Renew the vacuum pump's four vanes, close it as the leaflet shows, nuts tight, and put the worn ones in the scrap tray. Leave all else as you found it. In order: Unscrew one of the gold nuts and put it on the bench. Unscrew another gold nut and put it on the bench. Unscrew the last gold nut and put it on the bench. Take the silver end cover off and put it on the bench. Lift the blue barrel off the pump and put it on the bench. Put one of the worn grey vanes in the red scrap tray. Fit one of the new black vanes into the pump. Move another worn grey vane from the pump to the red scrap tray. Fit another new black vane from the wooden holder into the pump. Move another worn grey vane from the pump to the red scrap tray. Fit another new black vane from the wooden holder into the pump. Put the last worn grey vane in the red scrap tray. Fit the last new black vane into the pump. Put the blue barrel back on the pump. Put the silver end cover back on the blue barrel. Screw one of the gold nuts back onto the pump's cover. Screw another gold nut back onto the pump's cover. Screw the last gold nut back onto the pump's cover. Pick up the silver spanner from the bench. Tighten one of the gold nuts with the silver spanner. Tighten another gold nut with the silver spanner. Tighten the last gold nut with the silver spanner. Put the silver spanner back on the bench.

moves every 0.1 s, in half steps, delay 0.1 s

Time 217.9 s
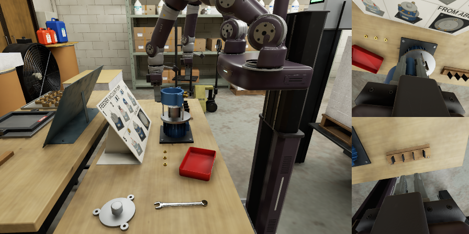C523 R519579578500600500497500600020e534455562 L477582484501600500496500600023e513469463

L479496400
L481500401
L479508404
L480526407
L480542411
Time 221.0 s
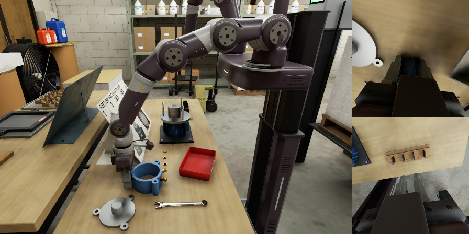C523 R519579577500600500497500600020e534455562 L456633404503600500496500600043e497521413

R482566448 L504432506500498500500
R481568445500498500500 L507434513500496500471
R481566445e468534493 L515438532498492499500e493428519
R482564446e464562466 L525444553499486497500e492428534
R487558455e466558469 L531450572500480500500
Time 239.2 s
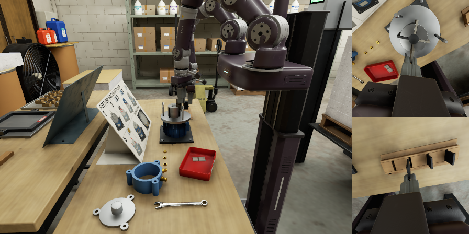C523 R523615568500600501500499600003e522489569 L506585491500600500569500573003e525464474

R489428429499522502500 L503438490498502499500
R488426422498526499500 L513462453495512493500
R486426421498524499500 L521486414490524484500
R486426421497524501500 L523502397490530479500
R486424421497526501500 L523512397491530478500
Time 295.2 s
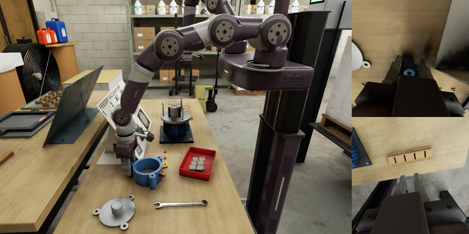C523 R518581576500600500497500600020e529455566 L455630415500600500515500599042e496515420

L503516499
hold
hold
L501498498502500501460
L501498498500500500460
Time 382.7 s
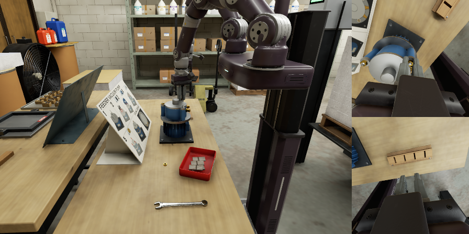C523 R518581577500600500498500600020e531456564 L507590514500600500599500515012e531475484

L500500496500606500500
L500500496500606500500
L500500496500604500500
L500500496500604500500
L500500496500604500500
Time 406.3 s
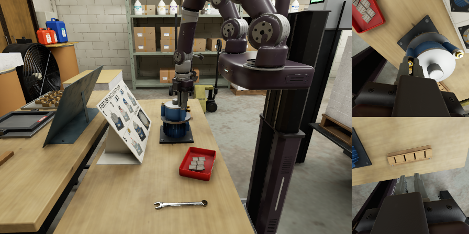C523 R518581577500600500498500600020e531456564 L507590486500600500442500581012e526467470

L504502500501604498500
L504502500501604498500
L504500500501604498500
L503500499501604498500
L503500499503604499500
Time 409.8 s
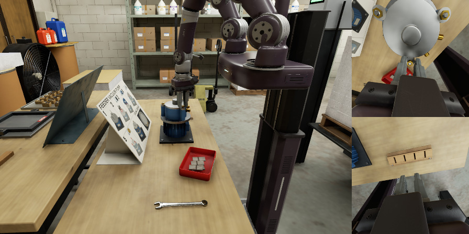C523 R518581577500600500498500600020e531456564 L508590486500600500588500548020e526467470

L501498498499396502500
L501498498500394500500
L503498499500394500500
L503498499500396500500
L501498498500396500500
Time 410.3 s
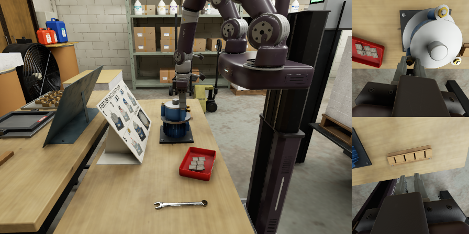C523 R518581577500600500498500600020e531456564 L508590486500600500506500600020e526467470

L502498496500394500500
L504500497500394500500
L503500499499396502500
L501498498499396502500
L501498498500394500500
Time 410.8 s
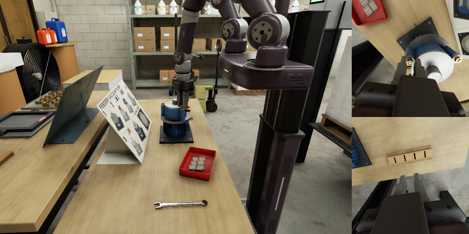C523 R518581577500600500498500600020e531456564 L508590486500600500419500559020e526468471

L503498499500394500500
L504498497499396502500
L502498496499404502500
L501498498499440502500
L501498498500478500500
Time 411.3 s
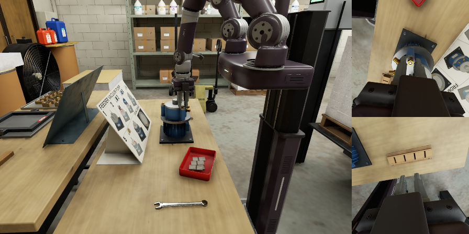C523 R518581577500600500498500600020e531456563 L508590486500600500405500469020e526467470

hold
L503500499500502500480
hold
hold
hold
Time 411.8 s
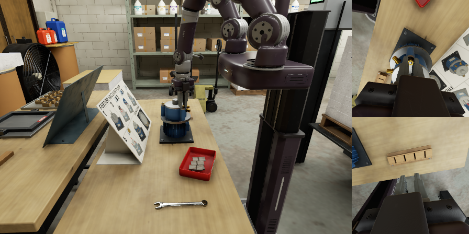C523 R518581577500600500497500600020e531456564 L507590486500600500406500466012e526467470

hold
hold
L504500497502544501500
L504500497502590501500
L503500499501604498500
L501500498501604498500
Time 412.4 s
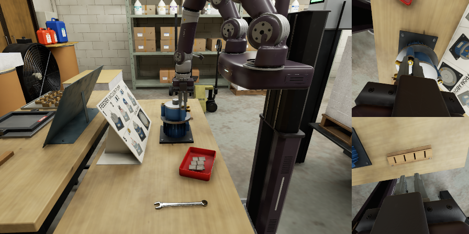C523 R518581577500600500498500600020e531456564 L508590486500600500400500509012e527467470

L501500498500604500500
L501500498500604500500
L501500498501604498500
L501500498501606498500
L500500500500604500500
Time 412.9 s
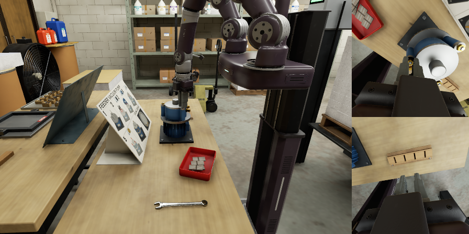C523 R518581577500600500498500600020e531456564 L508590486500600500454500589012e526467470

L500500500502604501500
L500500500503606499500
L500500500500606500500
L500500500500604500500
L499500502503604499500
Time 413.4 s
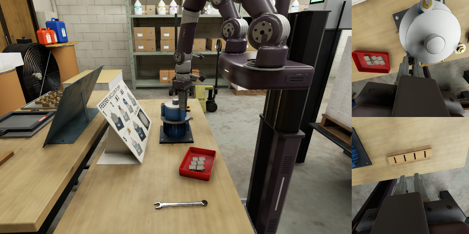C523 R518581577500600500498500600020e531456564 L508590486500600499550500586012e527468470

L499500502503604499500
L501500503502604501500
L501500503502606501500
L501500503502606501500
L501500503503604499500
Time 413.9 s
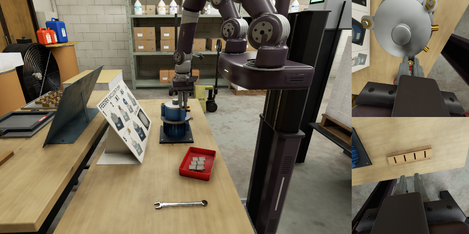C523 R518581576500600500498500600020e531456564 L508590486500600499600500504012e526468470

L503500504503604499500
L503500504503606499500
L504500502502606501500
L504500502502604501500
L504500502501604498500
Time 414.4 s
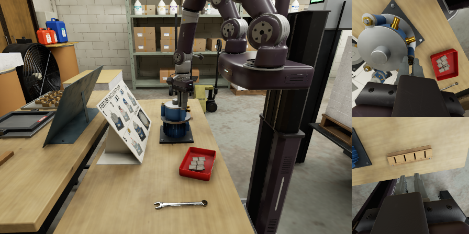C523 R518581577500600500498500600020e531456564 L507590486500600499556500417012e527468470

L504500502501604498500
L504500502503598499510
L504500500503562499508
hold
hold
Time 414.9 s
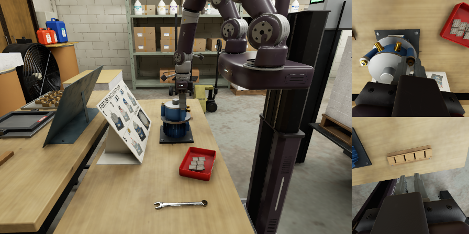C523 R518581577500600500498500600020e531456564 L508590486500600500483500402020e527468470

L501498498500492500500
L501498498500454500500
L501498498500416500500
L503498499499398502500
L503498499499394502500
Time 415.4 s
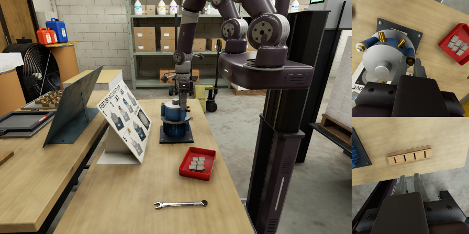C523 R518581577500600500497500600020e531456564 L507590486500600500526500403020e526468470

L504498497500394500500
L501500498500396500500
L501500498500396500500
L501498498500394500500
L504498497499394502500
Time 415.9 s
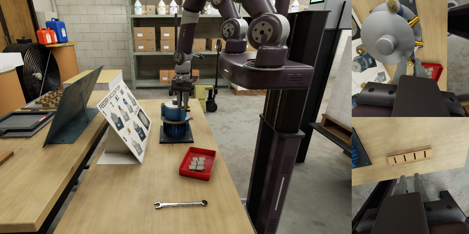C523 R518581577500600500498500600020e531456563 L508590486500600500595500470020e526468470

L504498497499396502500
L503498499500396500500
L501498498500394500500
L501500498500394500500
L501500498500394500500
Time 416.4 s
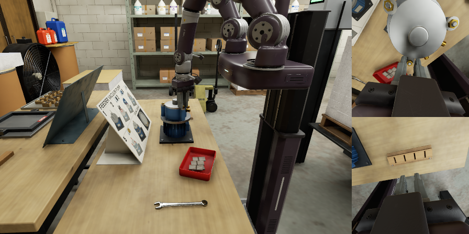C523 R518581577500600500498500600020e531456563 L508590486500600500576500565020e527468470

L503498499500394500500
L503498499500396500500
L504498497500396500500
L502498496500396500500
L501498498499394502500
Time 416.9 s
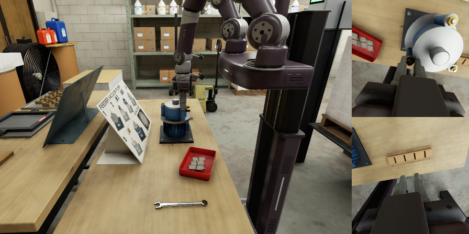C523 R518581577500600500498500600020e531456564 L508590486500600500486500599020e527468470

L501498498499394502500
L503498499500396500500
L503500499500396500500
L502500496499396502500
L502498496499396502500
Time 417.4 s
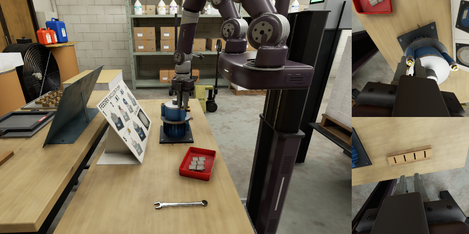C523 R518581577500600500498500600020e531456564 L508590486500600500409500541020e526468470

L503498499500394500500
L503498499500402500500
L501498498499440502500
L501498498499480502500
hold
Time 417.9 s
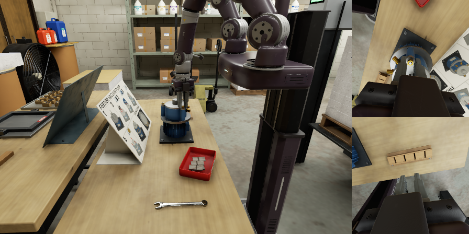C523 R518581577500600500498500600020e531456564 L508590486500600500406500466020e527468470

L504498497502500501480
hold
L501500498
hold
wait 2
L503500499500546500500
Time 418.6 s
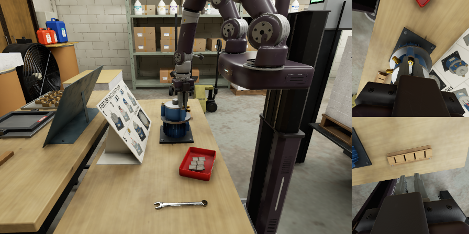C523 R518581577500600500498500600020e531456564 L507590486500600500406500465012e527468470

L503500499500590500500
L503500499501604498500
L503500499501604498500
L501500498500606500500
L501500498500606500500
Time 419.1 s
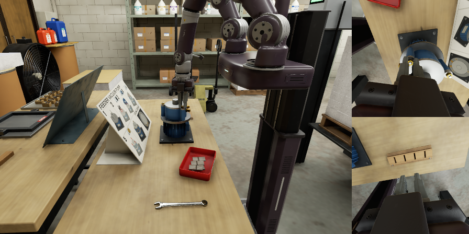C523 R518581577500600500498500600020e531456564 L508590486500600500407500537012e527468470

L501500498501604498500
L501500498501604498500
L500500500500604500500
L500500500500606500500
L500500500503606499500
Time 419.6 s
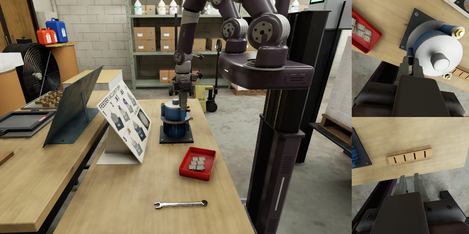C523 R518581577500600500498500600020e531456564 L508590486500600500492500600012e527468470

L500498500503606499500
L500498500502604501500
Re501500498 L499498502502604501500e495498506
L501498503502606501500
L501498503502606501500
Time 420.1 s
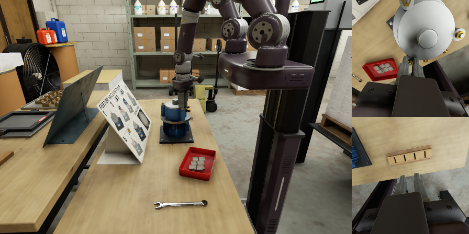C523 R518581577500600500498500600020e531456563 L508590486501600500574500568012e526468470

L501498503502604501500
L501498503502604501500
L501498503501606498500
L503498504501606498500
L504498502503606499500
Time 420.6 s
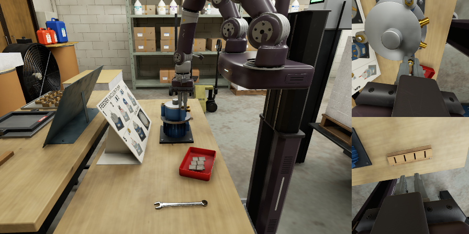C523 R518581576500600500498500600020e531456563 L508590486501600499597499474012e526468471

L504498502503604499500
L504498502503604499500
L504498502503606499500
L504498502503606499500
L504498502503598499510
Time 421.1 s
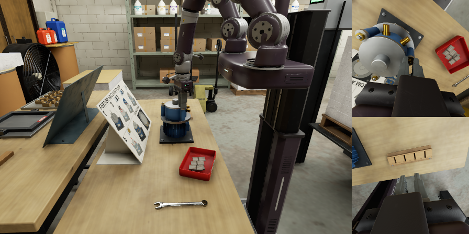C523 R518581577500600500498500600020e531456563 L507591486500600499519499402012e526468471

L504498500502560501508
hold
hold
L502498496501492498500
L502498496500456500500
